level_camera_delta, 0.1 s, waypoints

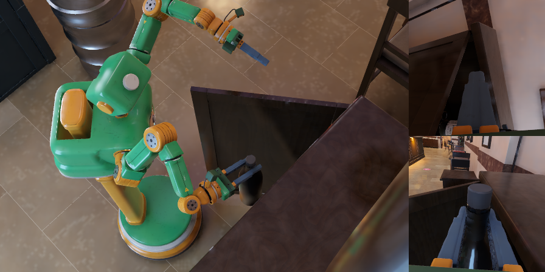R 29 1489 583, 80 17 58, 58 -1 -81, 27. L 75 1461 911, 80 30 -53, 14 -94 -32, 0. Camera 2712, -7 91 41, 100 8 0

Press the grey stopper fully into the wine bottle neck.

R499511501500498499473 L499512500500500500501
